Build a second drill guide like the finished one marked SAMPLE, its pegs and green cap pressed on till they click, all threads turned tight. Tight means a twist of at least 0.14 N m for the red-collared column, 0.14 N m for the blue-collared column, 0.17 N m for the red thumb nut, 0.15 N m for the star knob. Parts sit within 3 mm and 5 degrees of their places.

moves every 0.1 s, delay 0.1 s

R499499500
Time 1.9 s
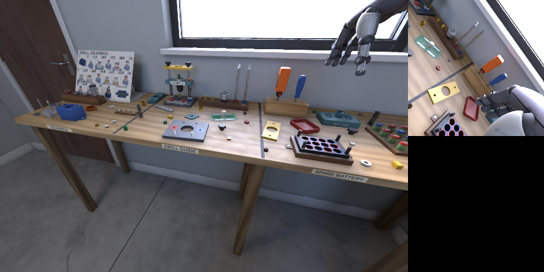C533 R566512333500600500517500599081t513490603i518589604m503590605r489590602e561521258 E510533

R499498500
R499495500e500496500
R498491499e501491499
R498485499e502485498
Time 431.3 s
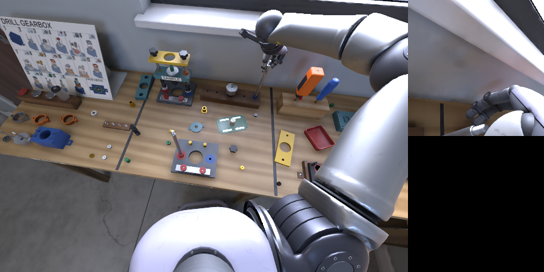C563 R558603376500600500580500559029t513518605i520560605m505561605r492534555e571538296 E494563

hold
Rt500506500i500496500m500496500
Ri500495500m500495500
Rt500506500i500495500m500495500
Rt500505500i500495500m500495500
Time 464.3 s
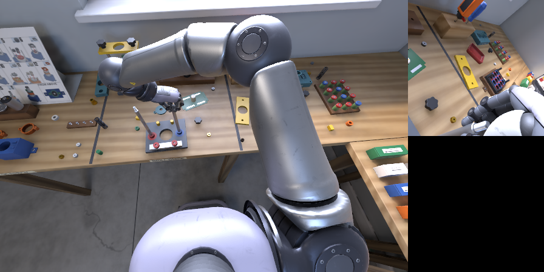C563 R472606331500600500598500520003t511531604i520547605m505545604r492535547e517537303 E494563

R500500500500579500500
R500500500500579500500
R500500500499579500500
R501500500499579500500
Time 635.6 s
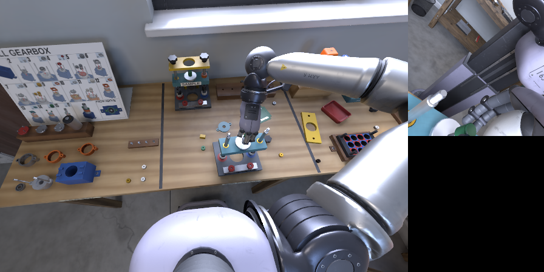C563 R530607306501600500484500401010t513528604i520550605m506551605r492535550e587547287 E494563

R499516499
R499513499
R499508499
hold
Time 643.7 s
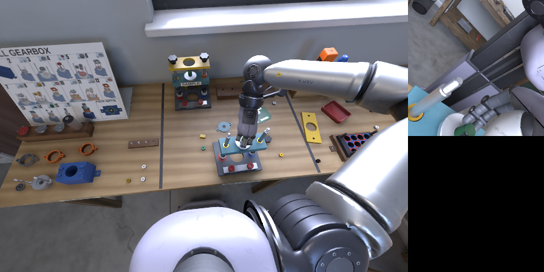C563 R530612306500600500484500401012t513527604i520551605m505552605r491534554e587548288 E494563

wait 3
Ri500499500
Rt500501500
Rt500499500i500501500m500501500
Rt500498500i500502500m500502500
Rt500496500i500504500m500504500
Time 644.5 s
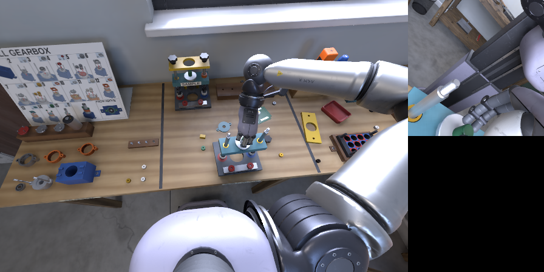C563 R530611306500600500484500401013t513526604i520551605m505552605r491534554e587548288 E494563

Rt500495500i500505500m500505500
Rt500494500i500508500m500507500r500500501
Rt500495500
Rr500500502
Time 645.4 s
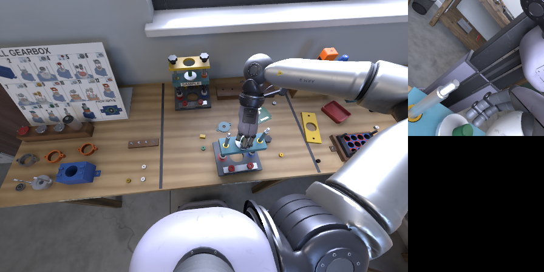C563 R530611306500600500484500401029t513519604i520561605m505561605r491534555e587548288 E494563

hold
hold
hold
hold
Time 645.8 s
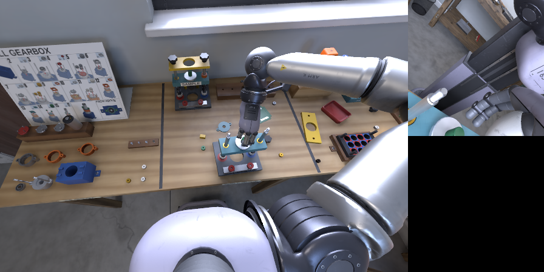C563 R530607306500600500484500401029t513519604i520561605m505561605r491534556e587547287 E494563

hold
Rt500496501i500504501m500497498
Rt500488502i498513502m499486489
Rt500478501i496522500m499476473
Rt500476498i495523497m500480465
Rt500482497i494516496m501490470
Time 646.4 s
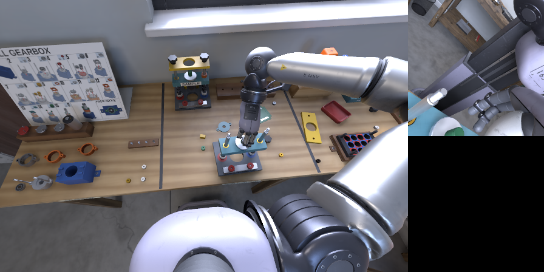C563 R530607306500600500484500401036t512511606i519569607m505552599r491534556e587547287 E494563

hold
Ri498503499m500500493
hold
hold
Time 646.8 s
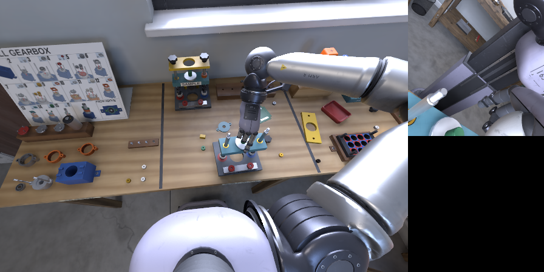C563 R530607306500600500484500401060t512490603i513589604m505536563r491534556e587547287 E494563

R501488500500499499500t500507501i500493502
R505476501500497498500t500516502i500483502e502497496
R513469503500496498500t500516501e504496492
R524470505500494497500t500512500i500488500
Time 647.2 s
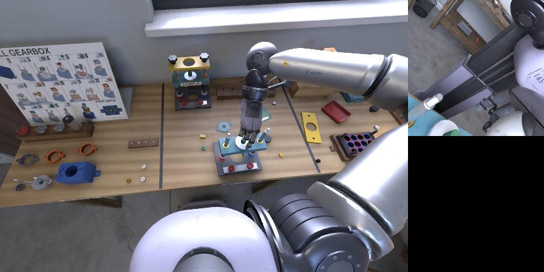C563 R531603306501600500486500401045t512499605i513578606m505536563r491534556e587546286 E494563

R539480508499493496500t500510500i500490500
R552490511499490495500t500502500i500498500
R562503513499488493500t500502500i500498500m500500499r500500499e514505484
R567512514500486492500t500503500i500497500m500501500r501500500e511500484
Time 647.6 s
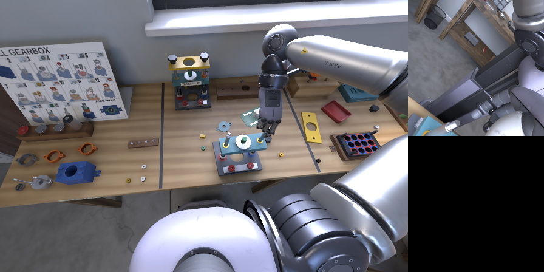C563 R544597309505600500494500400030t512509605i513568606m505536563r491534555e591546282 E494563

R569519514500485491500r501500500e508496485
R569523514501484490500t500499500i500500499r500500501e505492486
R570525514501483490500t500502500i500498500m500500499r499500500e502489488
R570525514502482490500i500499500m500499500e499486490
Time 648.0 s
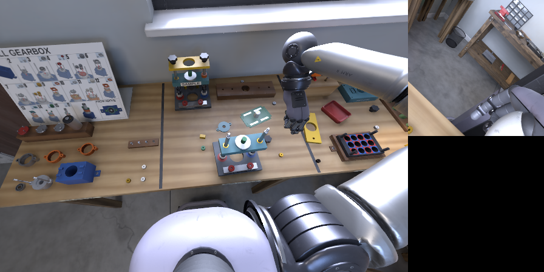C563 R566603314513599502510500401028t513511605i513566605m505537563r492534556e594546277 E494563

R570525513502482490500t500502500i500498500m500499499r500500499e496484493
R570525513503482490500t500502500i500498500e495483495
R571525513503482490500t500501500i499500500m500500501r501500500e498491496
R571525514503482490500i500501500m500500501r500500501
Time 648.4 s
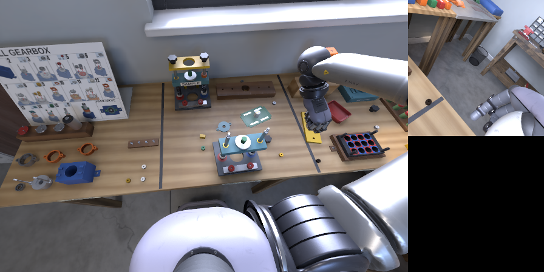C563 R588611319522597507529501404024t513513605i513564605m505536562r492534555e593541275 E494563

R572525514504482490500i500501500
R572526514504483491500
R572526514504484492500
R572526514504486493500
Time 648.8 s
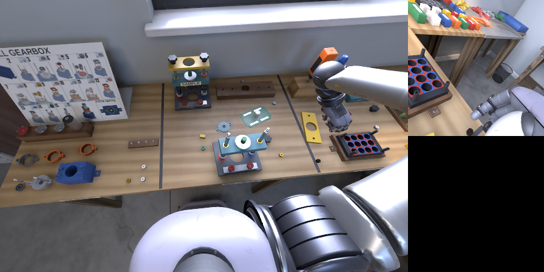C563 R611619323529594515546501411025t513513605i513565605m505536563r492534556e594543273 E494563

R569525513503488493500
R562522512503490494500
R543515508502493496500
hold
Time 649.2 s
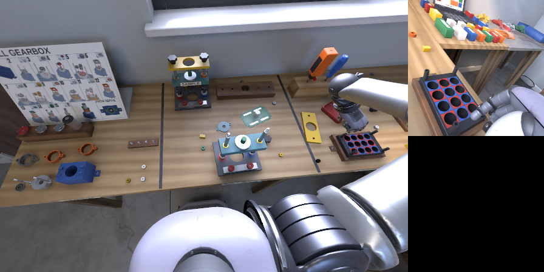C563 R632627328532592522556500417025t513513605i513565605m505536563r492534556e596548274 E494563

R509503502
hold
hold
hold
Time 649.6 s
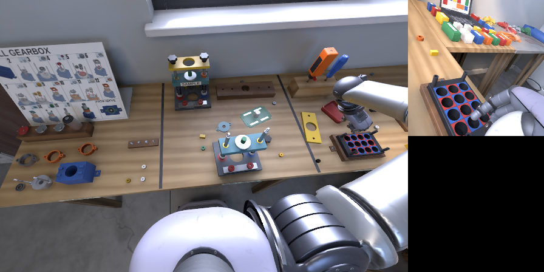C563 R636629329533591523558500419025t513513605i513565605m505536563r492534556e597550275 E494563

hold
B499495500
B497486500
B495475500
B492465501
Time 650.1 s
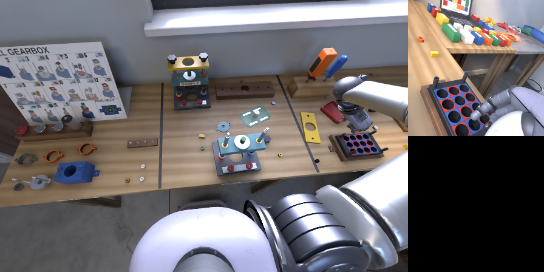C563 R637628329533591524558500419025t513513605i513565605m505536563r492534556e598550275 E494563

B490455501
B489448501
B488442501
B487438501
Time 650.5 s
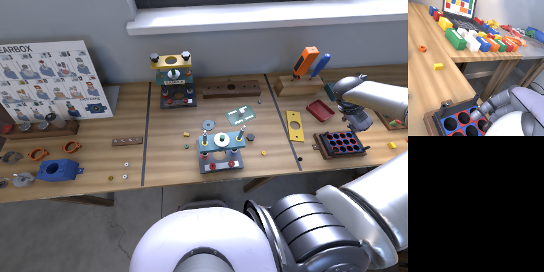C563 R637629329533591524558500419025t513513605i513565605m505536563r492534556e597550275 E494563

B486435501
B485434501
B485434501
B486436501
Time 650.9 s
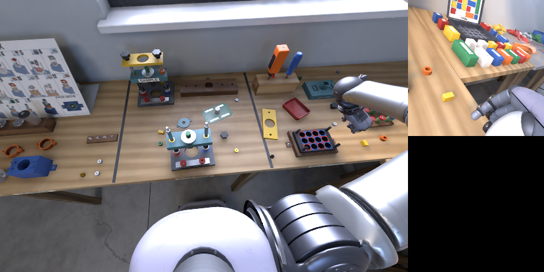C563 R636629329533591524558500419025t513513605i513565605m505536563r492534556e597550275 E494563

B487439500
B489445500
B490452501
B491460501
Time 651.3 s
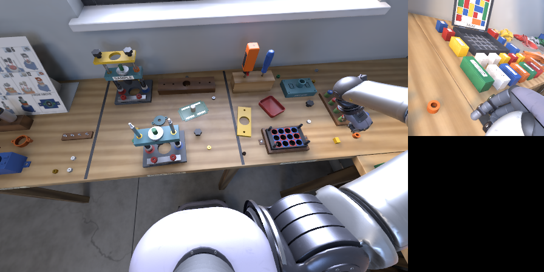C563 R636629329533591524558500419025t513513605i513565605m505536563r492534556e596550275 E494563

B493469501
B496479500
B498489500
R497498500
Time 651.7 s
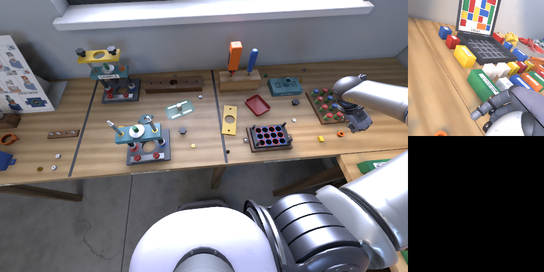C563 R636629329533591524558500419025t513513605i513565605m505536563r492534556e595550275 E494563

hold
hold
hold
hold
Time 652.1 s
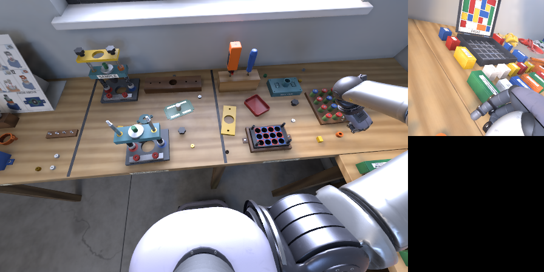C563 R636628329533591524558500419025t513513605i513565605m505536563r492534556e597550275 E494563

hold
hold
R499500499
R499508497
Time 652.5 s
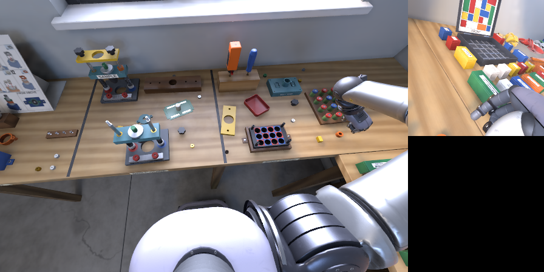C563 R636629329533591524558500419025t513513605i513565605m505536563r492534556e596550275 E494563

R500517495
R504525497
R508527499
R508520500
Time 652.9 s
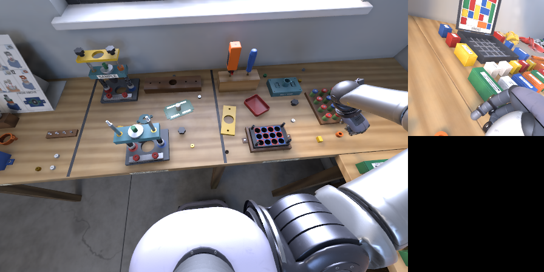C563 R637633328533591524558500419025t513513605i513565605m505536563r492534556e597552276 E494563

hold
hold
hold
hold
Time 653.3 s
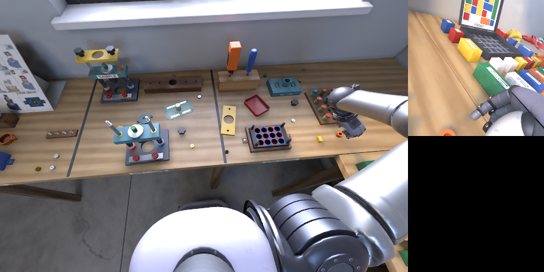C563 R639638328533591524558500419025t513513605i513565605m505536563r492534556e596555278 E494563

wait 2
R501507501
R504515502
R507523503
R508527504
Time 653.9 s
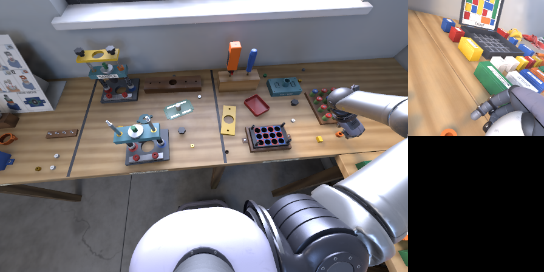C563 R639640328533591523558500419025t513513605i513565605m505536563r492534556e596556279 E494563

R507525504
R506520503
R503512502
hold
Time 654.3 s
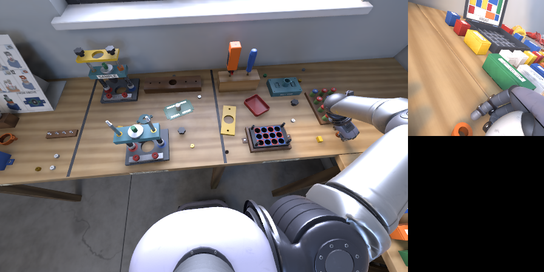C563 R642648329533591523558500419025t513513605i513565605m505536563r492534556e593561284 E494563

hold
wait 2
Rt500505500i500496500
Ri500495500
Rt500505500i500495500
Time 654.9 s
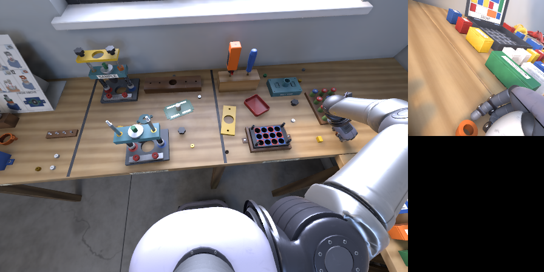C563 R643650330533591524558500419024t513514605i513565605m505536563r492534556e593563285 E494563

Rt500505500i500495500
Rt500505500i500495500
Rt500505500i500495500
Rt500505500i500495500
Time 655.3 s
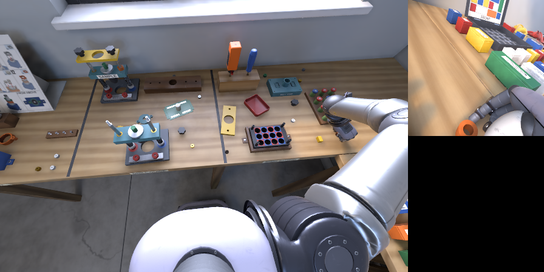C563 R643650330533591524558500419015t513520605i513558606m505536563r492534556e593562285 E494563

Rt499505500i500494500
Rt499503500i500496500
Rt500505498i501495498m500500499r500500499
R499498500t500507498i501494498m500500497r500500497
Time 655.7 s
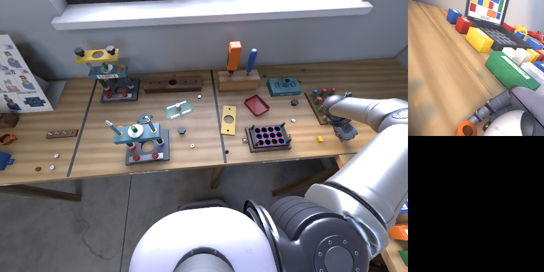C563 R643650330533591524558500419010t513523605i513555606m505536563r492534556e593562285 E494563

R498489499t500509498i501493498
R495477499i500492498m500500497
R484469498m500500497r500500498
R470467498
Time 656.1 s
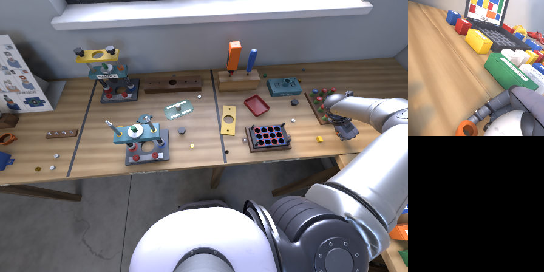C563 R642647330533591523558500419009t513524605i513555606m505536560r492534553e593561284 E494563

R452467496500499500500
R438468496500498500500t501508498m500500498r500501498
R428470495500496499500
R424472495500495499500
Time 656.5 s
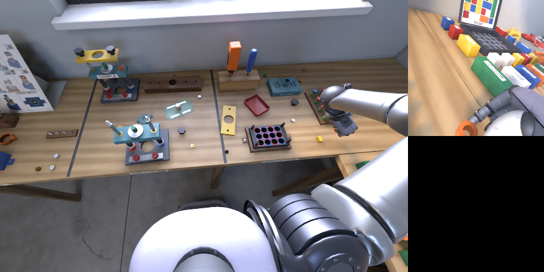C563 R630637329533591524559500419009t513524605i513554605m505536557r492534551e595553279 E494563

R422474494500494500500
R422475494500493500500
R422476494500491500500
R423476494499489500500
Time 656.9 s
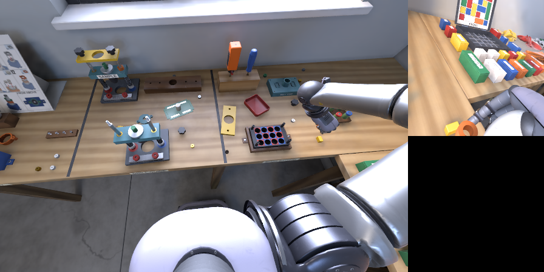C563 R606629328532591527564500423009t513524605i513554605m505536556r492535550e593545278 E494563

R423477494499487500500
R423477494499486500500
R424478494500484501500
R425479493499482501500
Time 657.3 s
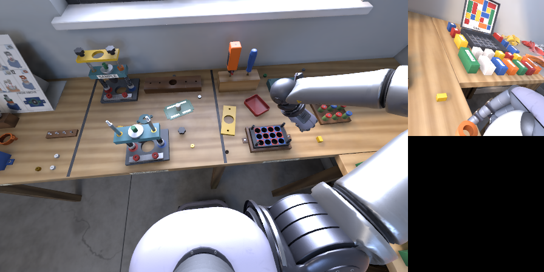C563 R582621326528591530573500432009t513524605i513554605m505536556r492535550e586537282 E494563

R427479493499480501500
R428479494499478500500e467483517
R429479494500477500500
R431480494500475500500
